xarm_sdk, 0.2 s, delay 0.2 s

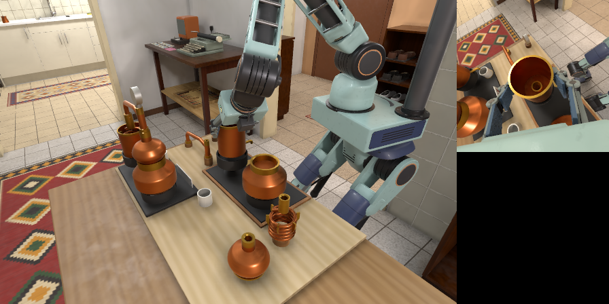R 454 34 929, -5 -69 -72, -100 9 -1, 79. Camera 666 660 1271, -26 -81 -53, -94 33 -5
arm.set_servo_cartesian([454.3, 33.6, 929.2, -179.3, -44.0, -95.4])
arm.set_gripper_position(485)

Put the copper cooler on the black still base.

arm.set_servo_cartesian([454.7, 32.7, 914.6, -179.0, -44.7, -95.7])
arm.set_gripper_position(427)
